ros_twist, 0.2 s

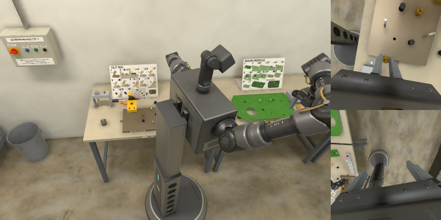R 410 -285 652, 0 0 -100, 0 -100 0, 110. L 51 410 94, -33 9 -94, 28 96 0, 19. Base. Camera -437 -650 1341, 29 64 -71, 92 -39 3

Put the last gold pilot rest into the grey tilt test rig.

right_twist: {linear: {x: 0.000, y: 0.000, z: 0.000}, angular: {x: 0.00, y: 0.00, z: 0.00}}
right_gripper: {position: 0.110}
left_twist: {linear: {x: -0.162, y: 0.105, z: -0.030}, angular: {x: 0.00, y: 0.00, z: 0.00}}
left_gripper: {position: 0.010}
cmd_vel: {linear: {x: 0.000, y: 0.000}, angular: {z: 0.00}}
